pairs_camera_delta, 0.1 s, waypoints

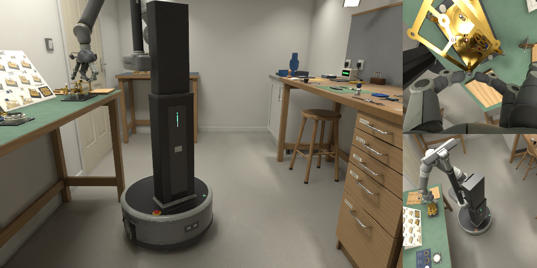R -663 -318 1543, 0 95 30, -82 -17 55, 18, tips 0 -22 158, 30 124 157, 0 20 160, -30 125 157. Base. Camera 1130, 0 -96 -30

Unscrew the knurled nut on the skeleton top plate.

position x=-1 y=+1 z=+0 rotation rx=+0.0 ry=-0.5 rz=-0.2 grip=-10 thumb thumb_x=+0 thumb_y=+5 thumb_z=+0 middle middle_x=+0 middle_y=-5 middle_z=+0 ring ring_x=+0 ring_y=+0 ring_z=+0 | base forward=+0 left=+0 turn_left=+0.0
